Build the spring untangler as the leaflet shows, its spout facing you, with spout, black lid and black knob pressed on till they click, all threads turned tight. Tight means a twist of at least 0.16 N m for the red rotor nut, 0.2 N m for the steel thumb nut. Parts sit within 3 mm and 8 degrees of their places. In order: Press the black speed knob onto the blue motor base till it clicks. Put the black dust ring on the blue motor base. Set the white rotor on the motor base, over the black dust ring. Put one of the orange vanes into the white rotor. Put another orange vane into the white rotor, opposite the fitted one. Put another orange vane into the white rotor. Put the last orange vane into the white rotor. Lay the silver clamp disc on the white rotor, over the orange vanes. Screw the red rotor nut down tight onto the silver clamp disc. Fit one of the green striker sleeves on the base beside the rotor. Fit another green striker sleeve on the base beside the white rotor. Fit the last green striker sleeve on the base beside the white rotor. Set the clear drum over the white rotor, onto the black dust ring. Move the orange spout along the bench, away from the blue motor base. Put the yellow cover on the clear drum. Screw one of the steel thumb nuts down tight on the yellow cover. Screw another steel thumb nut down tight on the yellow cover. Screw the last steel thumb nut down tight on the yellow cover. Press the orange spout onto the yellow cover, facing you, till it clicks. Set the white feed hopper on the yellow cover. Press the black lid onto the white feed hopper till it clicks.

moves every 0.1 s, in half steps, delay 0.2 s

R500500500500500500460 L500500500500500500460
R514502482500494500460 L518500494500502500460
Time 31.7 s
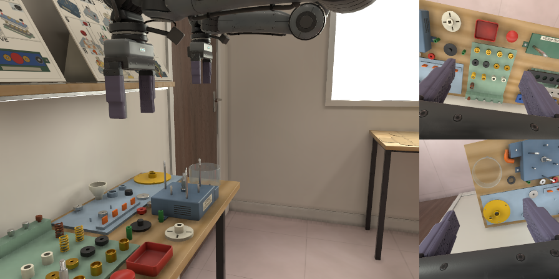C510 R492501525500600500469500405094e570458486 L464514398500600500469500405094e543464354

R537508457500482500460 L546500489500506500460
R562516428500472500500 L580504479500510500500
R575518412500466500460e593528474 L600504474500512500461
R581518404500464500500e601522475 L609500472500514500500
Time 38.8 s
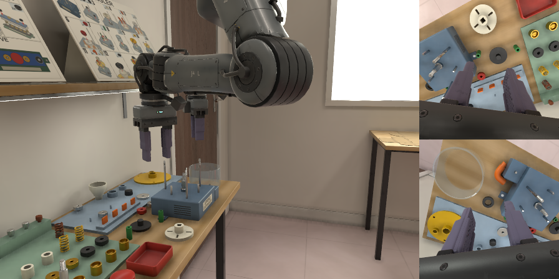C510 R489547508500600500529500404045e565497552 L466547439500600500420500440044e523497368

R500518500e496528505 L500518500e499530502
Re499512502
R500502500
hold
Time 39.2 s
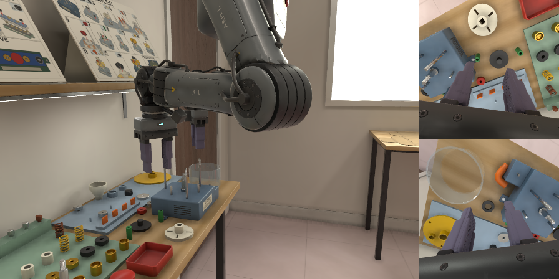C510 R489554508500600500529500404045e565505553 L466554439500600500420500440044e523505368

hold
hold
R471520497507514505500
R440540494514528508493
R414554493519538512500
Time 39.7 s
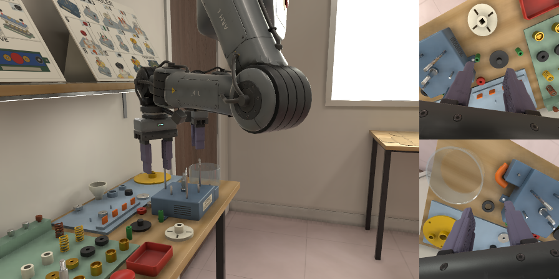C510 R489554508500600500529500404045e565505553 L466554439500600500420500440044e523505368

R402562490518544514500
R397566487512546514500
R392562483504546512500
R391552481494546508500
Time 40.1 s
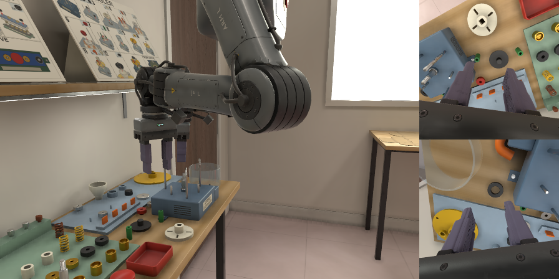C510 R472565507494599514502515401045e545510555 L466554439499600500420500440044e522505368

R389544480487546505500
R393536477481544499500
R403530479476538494500
R427524483479528493500
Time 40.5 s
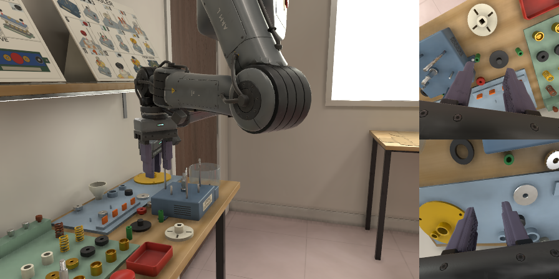C510 R448577503494599515467512406038e529517537 L466554439499600500420500440044e522505368

R455518488486520496500
R478508495493510497500
hold
hold
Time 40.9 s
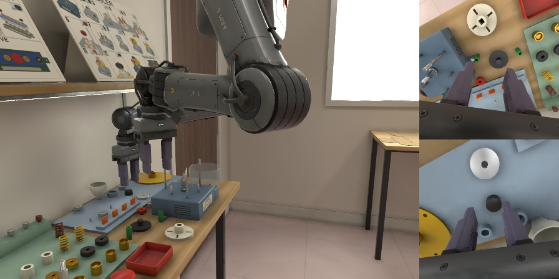C510 R431582499500600501447501415038e518517516 L466554439499600500420500440044e522505368

hold
hold
hold
R502522496
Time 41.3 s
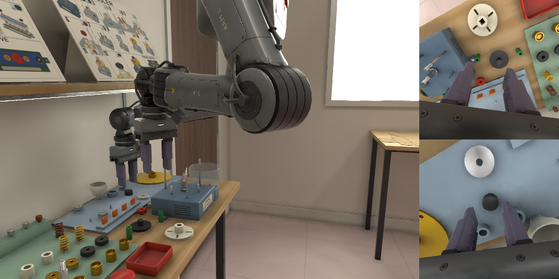C510 R430583499501600500446500416038e517517515 L466554439500600500420500440044e523505368

R503542493
R503540493
R502528496499500502462
R500516500
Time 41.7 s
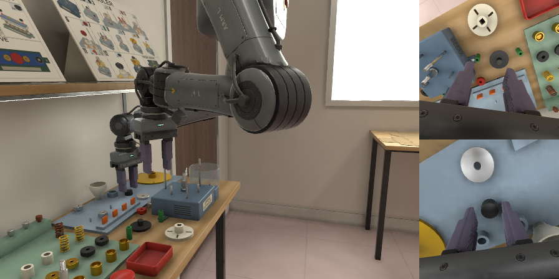C510 R431588498501600500446500416038e516516513 L466554439500600500420500440044e523505368

hold
hold
hold
hold
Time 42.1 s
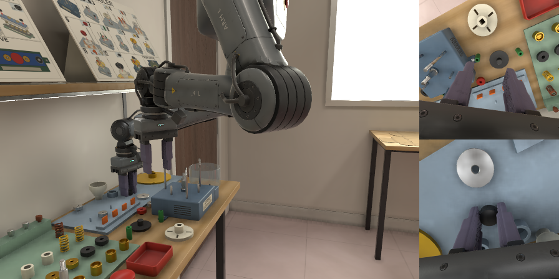C510 R431591498500600500446500416025e516516512 L466554439500600500420500440044e523505368

R500496500
R506480500
R518466499500506500500
R548464498501526498500
R580468494501548498500
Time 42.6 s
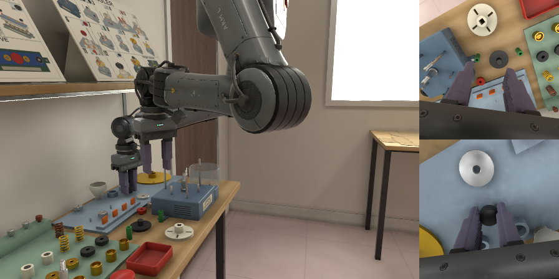C510 R432588498500600500445499416025e517517512 L466554439500600500420500440044e523505368

R605470492500560500500
R617470490500566500500
R623474491501568498500
R624480493501570498500
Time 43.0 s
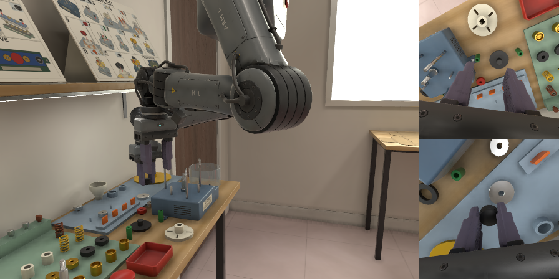C510 R450581496499600500419499441025e531518520 L467554439500600500420500440044e523505368

R624490493499570497500
R622500492499570497500
R612506490501564498500
R600510494500554500500e564476522
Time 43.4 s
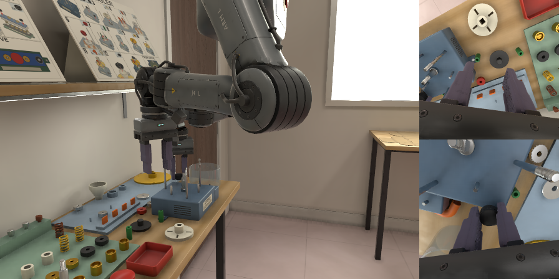C510 R477577495500600500400500490025e545516535 L466554439500600500420500440044e523505368

R578512495500542500500e568478504
R556510495500528500500e550484495
R525506497500514500500e526492494
R506502500e508498497
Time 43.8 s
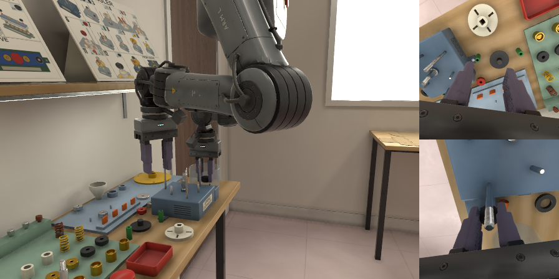C510 R497579493500600500404500527025e559511541 L467554439500600500420500440044e523505368

Re498500499
hold
R500502500
R498508499
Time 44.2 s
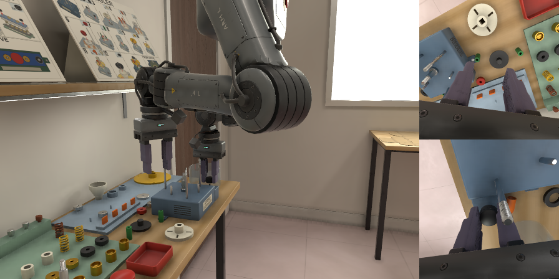C510 R499579493500600500405500531025e562510540 L466554439500600500420500440044e523505368

R499514497
R499516497 L500500500
R500518500
R500518500502500501500
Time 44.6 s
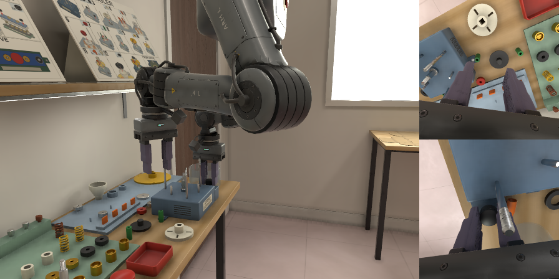C510 R498581493500600500405500531025e565510536 L466554439500600500420500440044e523505368

R500516500
R500514500
hold
R500508500
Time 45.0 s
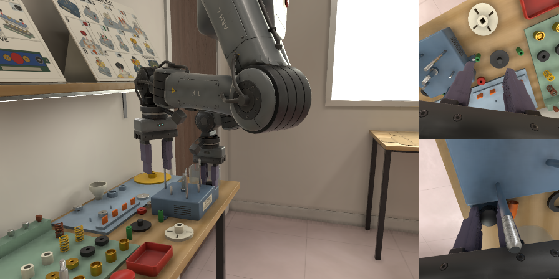C510 R498583493500600500405500531025e568509531 L466554439500600500420500440044e523505368

R500502500
hold
hold
R500500500
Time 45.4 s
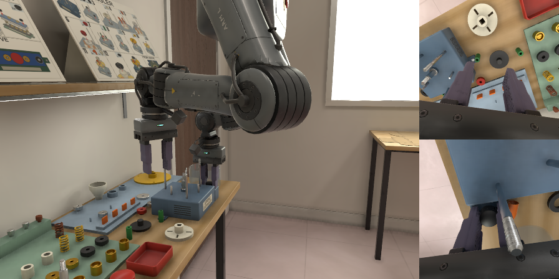C510 R498584493500600500405500531025e568510531 L466554439500600500420500440044e523505368

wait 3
R500500500500500500510
R500500500500500500508
hold
hold
